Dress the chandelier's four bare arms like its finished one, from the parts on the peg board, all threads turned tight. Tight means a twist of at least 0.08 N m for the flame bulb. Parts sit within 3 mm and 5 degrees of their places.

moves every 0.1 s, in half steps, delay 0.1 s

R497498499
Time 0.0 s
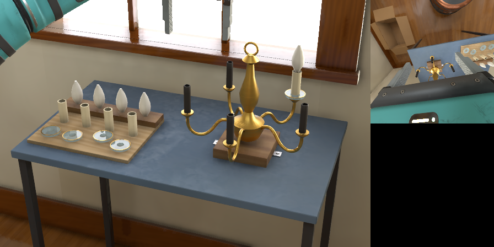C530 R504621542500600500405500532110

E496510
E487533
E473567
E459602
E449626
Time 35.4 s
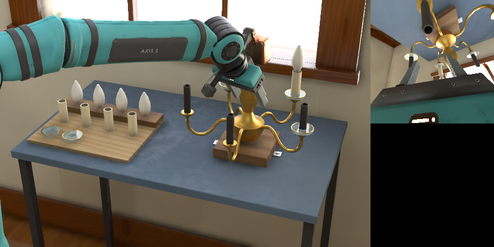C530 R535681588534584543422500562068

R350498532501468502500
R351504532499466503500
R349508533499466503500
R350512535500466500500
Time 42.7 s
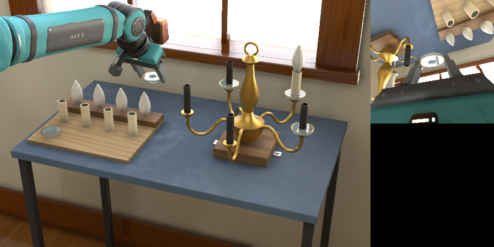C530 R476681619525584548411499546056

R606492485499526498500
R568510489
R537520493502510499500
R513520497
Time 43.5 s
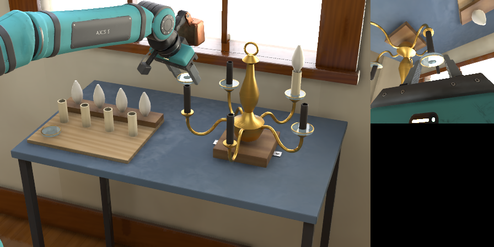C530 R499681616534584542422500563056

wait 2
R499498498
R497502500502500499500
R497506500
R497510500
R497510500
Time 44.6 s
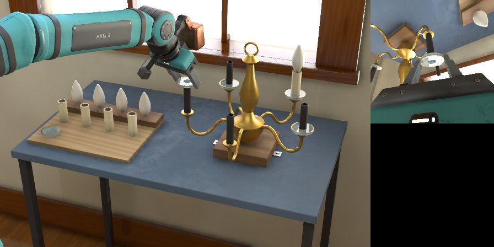C530 R499684616534584543422500563056

R499506498
hold
hold
hold
R499514498
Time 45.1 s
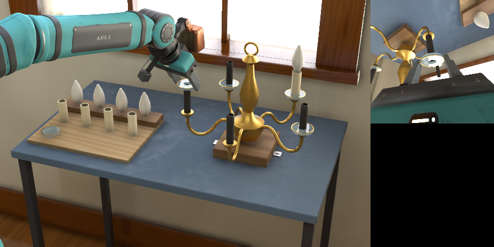C530 R499685616534584543422500563056

R499532498
R499556498
R499570498
R499574498
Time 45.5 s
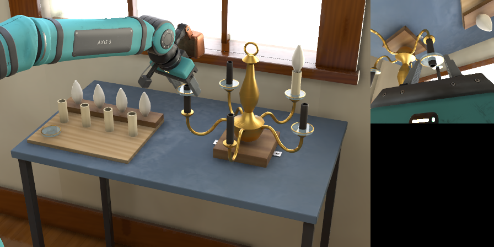C530 R499689616534584543422500563056

R499568498501500502500
R499554498
R499540498
R499524498
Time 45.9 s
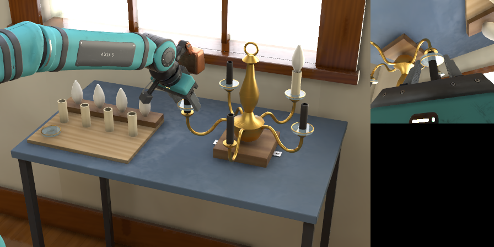C530 R499701616534584543422499563056

hold
hold
hold
R499498498500500500512
hold
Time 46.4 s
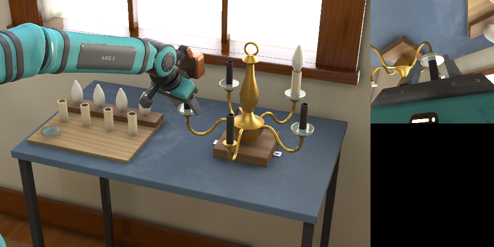C530 R499703616534584543422499563056

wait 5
R497498500
R496498498
hold
hold
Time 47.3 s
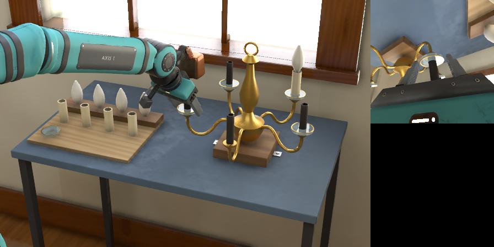C530 R499704616534584543422499563068

R497496500
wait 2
R492482491
R483466483
R466444471500498500500
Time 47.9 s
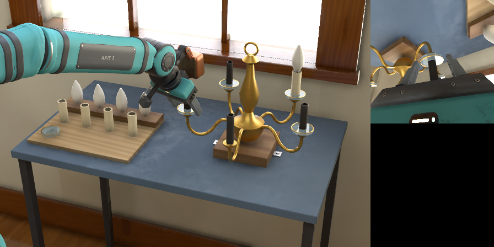C530 R498703616534584543422499563068

R448430465500492500500
R418430466499488498500
R391442472499482498500
R365462482500478500500
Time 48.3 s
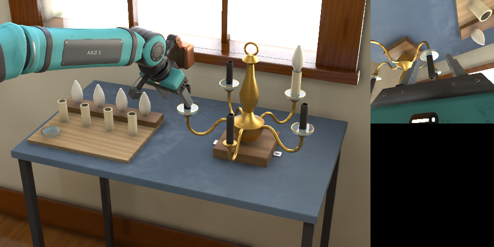C530 R490693611532584544420499560068

R355482492500476500500
R350498501500474500500
R350510506500472500500
R351520512500472500500
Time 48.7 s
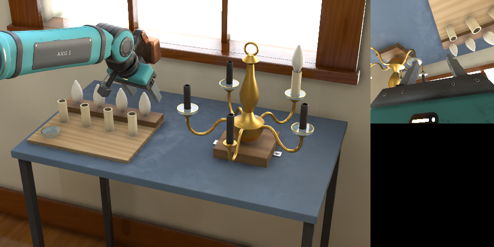C530 R471690610528584547414500551068

R351528516501472502500
R352534518501472502500
R353538521501470502500
R356542523500470500500
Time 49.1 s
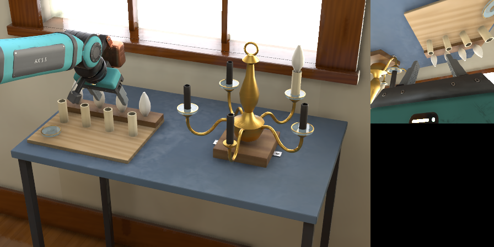C530 R446694613520583551407500536068

R356544526500470500500
R357550527500472500500
R361552531501472502500
R364558533500474502500
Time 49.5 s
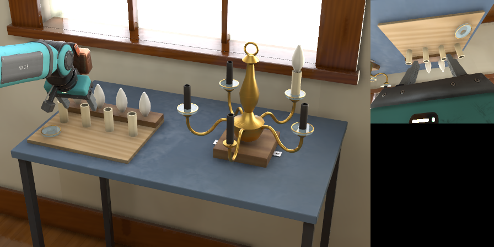C530 R424701617513583554402501522068

R370562535500476502500
R386564535500480502500
R410560535500484502500
R443550530500488502500
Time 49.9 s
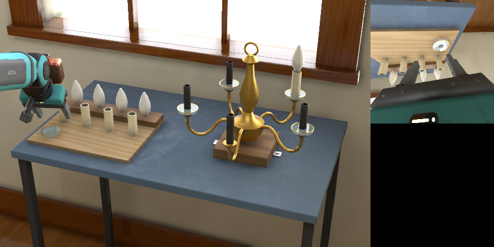C530 R404711622506584555400501510068

R470542527
R489526517
R497514508
hold
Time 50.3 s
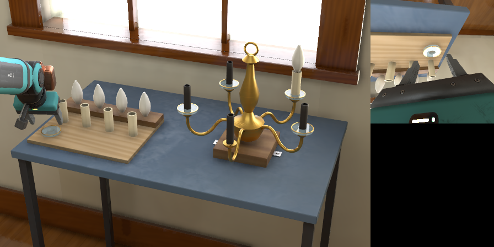C530 R399718626503584555400500506068

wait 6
R502498498
hold
hold
hold
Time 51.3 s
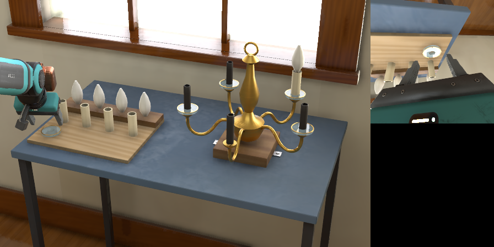C530 R399718626503584555400500506068

R500512508
R501528518
R502544528
R502552534
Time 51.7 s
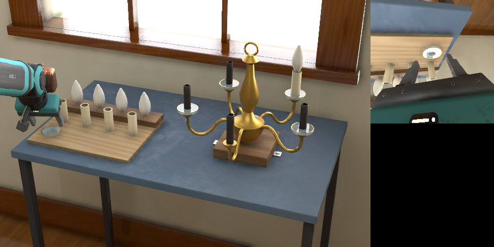C530 R399720628503584555400500506068

R502548530
R501540524
R501524516
hold
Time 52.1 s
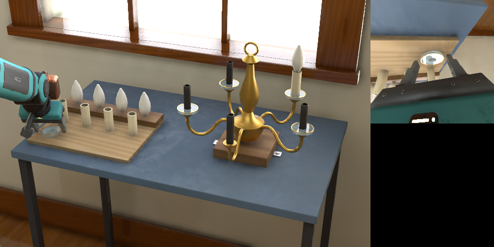C530 R400728633503584555400500506068

R500502502
R500498500500500500484
R500498498
hold
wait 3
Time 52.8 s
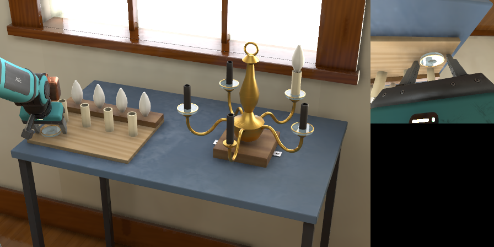C530 R400729633503584555400500506068

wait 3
R500498498500500500495
hold
hold
R500480498
R504458498
R516432491500504500500
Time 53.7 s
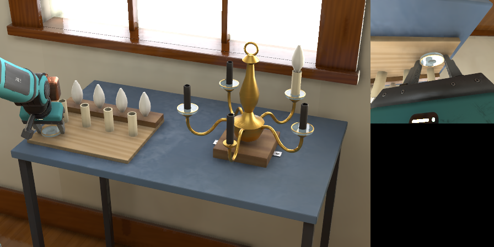C530 R400729633503584555400500506056

R535416482500510500500
R564408470500516500500
R591406459502520500500
R610412449500524500500
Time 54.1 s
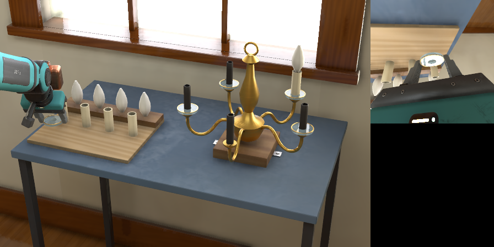C530 R404718632505584554400500509056

R620418443500526498500
R626424440500528498500
R631432439500528498500
R633436437500530498500
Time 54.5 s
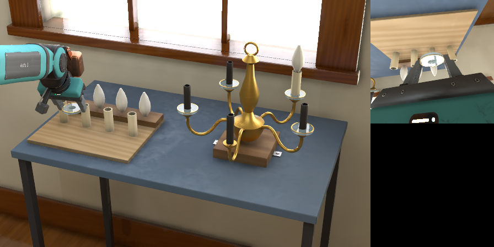C530 R421705624512584553402500522056

R634438437499530498500
R635442436499532498500
R636444435499532498500
R638446435499532498500
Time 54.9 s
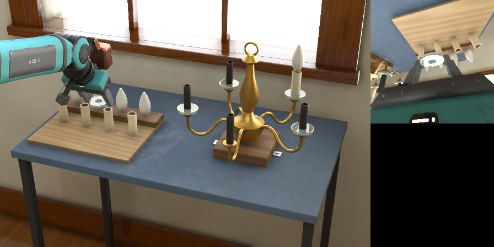C530 R442696614520584551407500537056

R637450434499532498500
R639452433499532498500
R639454433500532500500
R639456432500532500500
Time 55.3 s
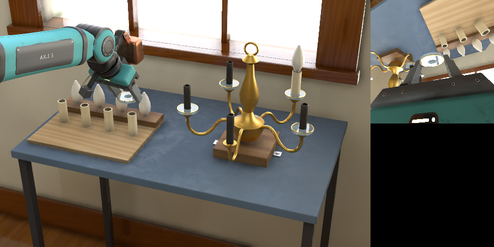C530 R460689606527584547413500550056

R640458433499532498500
R639460433499530498500
R640462432500530497500
R641466431500530497500
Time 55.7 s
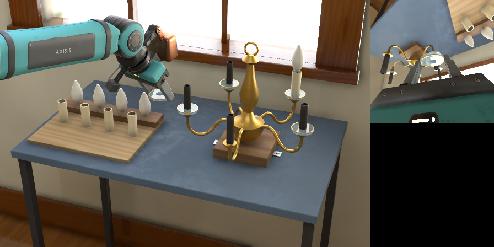C530 R484681595535584542424499565056

R641470432500528497500
R641476432499526499500
R637484434499524499500
R625496441498522499500
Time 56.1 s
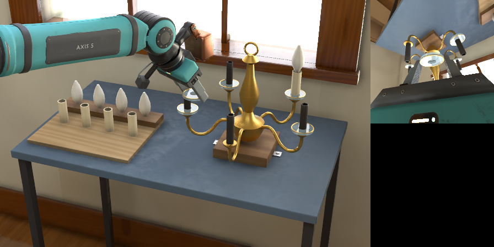C530 R503677586541584537433499575056

R603510450498518499500
R568522467
R537528480501508498500
R513522492501504498500
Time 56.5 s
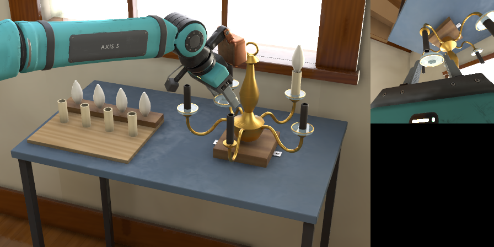C530 R523677576544584531443500582056

hold
hold
R498500499
hold
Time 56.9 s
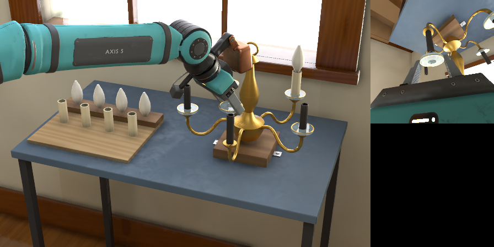C530 R525680575545584531444500583056

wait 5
R496496499
hold
hold
R496498499
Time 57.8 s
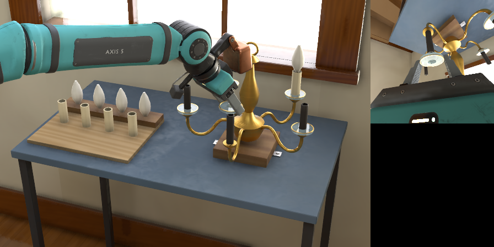C530 R525680575545584531444500583056

R497502501
R497506501
R498510499
R498512499
R498512499
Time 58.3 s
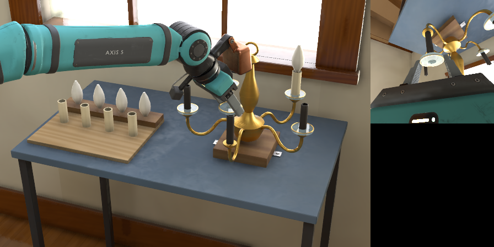C530 R525681576545584531444500583056

R498512499
R498512499
R497510498
hold
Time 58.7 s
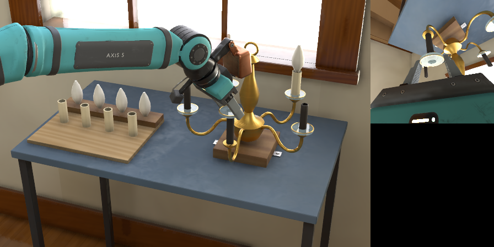C530 R525684576545584531444500583056

hold
hold
hold
R498514499
R498532499
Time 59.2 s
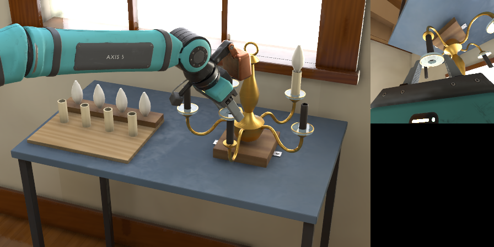C530 R525685575545584531444500583056

R498556499
R498570499
R498574499
R498568499
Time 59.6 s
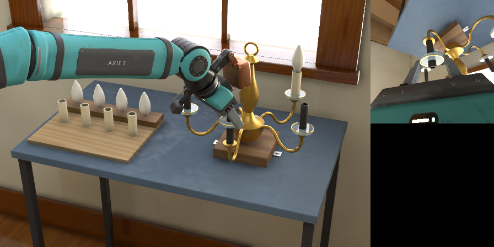C530 R525692576545584531444500583056

R497554498
R497538498
R496522499
hold
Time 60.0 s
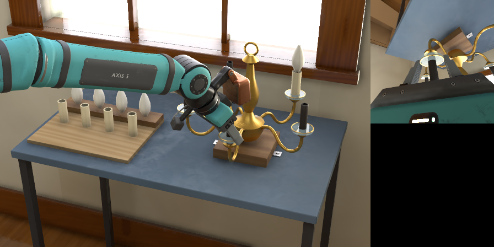C530 R525701576545584531444500583056

hold
hold
hold
R498496499500500500512
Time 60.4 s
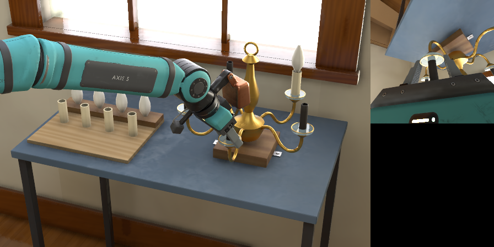C530 R525703576546584531444500583056

hold
hold
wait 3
R490484493
R481470489
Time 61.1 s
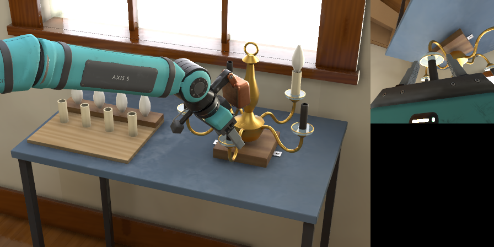C530 R525703576545584531444500583068

R465454484500498500500
R450450485500496500500
R426454496500490500500
R401462507501486498500
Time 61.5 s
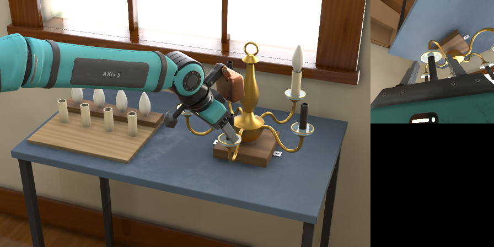C530 R520697574545584531443500582068

R379472523501482498500
R366482533501478498491
R363490546500476500500
R366498556500474500484
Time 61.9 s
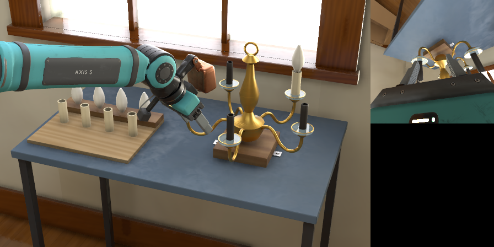C530 R502693577543583536436501576059

R370502567502472501500
R375506575501472501494
R380512583501472501500
R386514589501472501500
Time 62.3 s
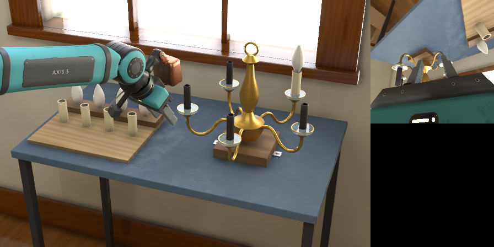C530 R483694587538583541425501567045

R394520597501472502500
R401524603501472502500
R410532610501472502500
R419538614503474501500
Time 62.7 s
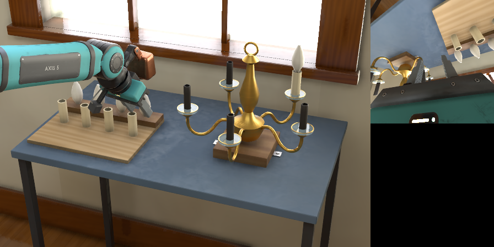C530 R468696600532583546418501557045

R436546612503476501500
R454552604502480499500
R476552581
R493546556500492500500
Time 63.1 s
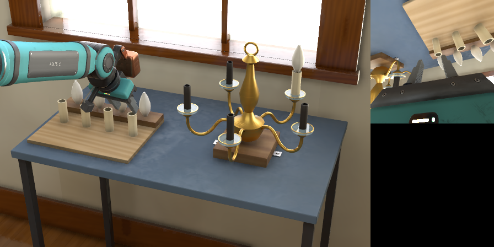C530 R457704619526583550411501545045

R501530529501496502500
hold
hold
R500500500
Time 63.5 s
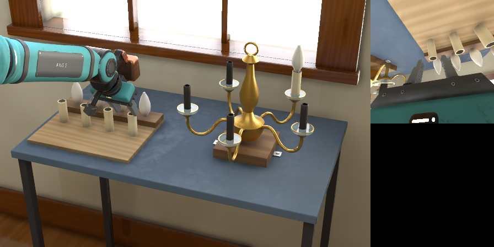C530 R456709624524583551409500543045

hold
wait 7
R504508505
R506520513
R510536522
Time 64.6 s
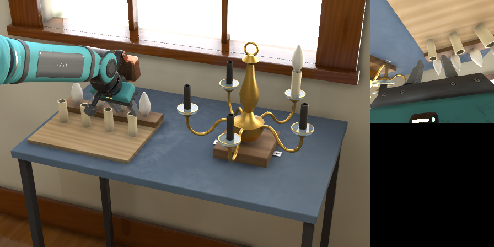C530 R457709625524583551409500542045

R514546529
R514548529
R513544527
R509534520
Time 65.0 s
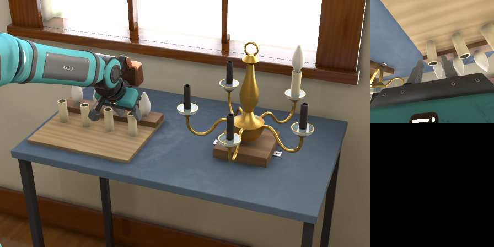C530 R458715628524583551409500542045

R507528514
R504516509
hold
hold
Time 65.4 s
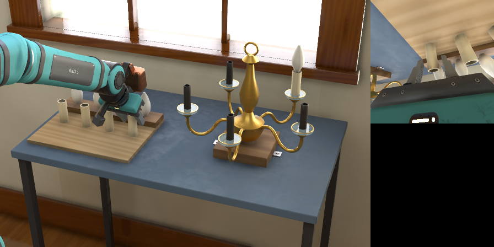C530 R460721632524583551409500542045

R500498500500500500476
hold
hold
hold
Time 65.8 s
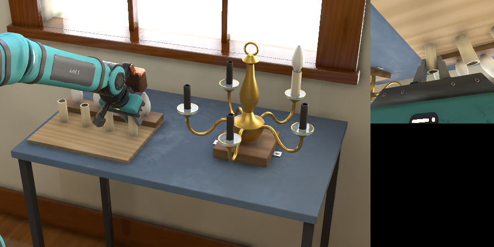C530 R460721632524583551409500542025

hold
R499498498500500500495
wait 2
R499480498
R499460498
R499438498
R503424501
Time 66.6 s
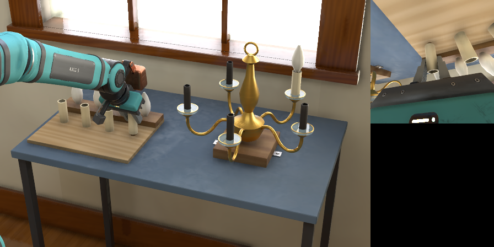C530 R460719632524583551409500542025

R520414506502502499500
R544408515502506499500
R575406522500508500500
R596406529500510500500
